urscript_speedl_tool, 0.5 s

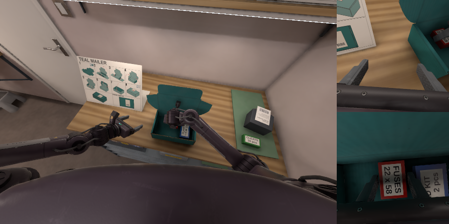R 40 662 336, 7 93 37, 98 0 -18, 56. L -197 597 305, 42 64 64, 82 2 -56, 95. Base. Head 3 58. Camera 692, 0 85 53, 100 0 0

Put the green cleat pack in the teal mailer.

speedl(in_tool([0.051, 0.018, -0.151, -0.09, 0.08, 0.25]), a=5) # right
rq_move(76) # right
speedl(in_tool([0.000, 0.000, -0.001, 0.00, 0.00, 0.00]), a=5) # left
rq_move(34) # left
set_base([0.000, 0.000, 0.000])
set_head([0.00, 0.00])
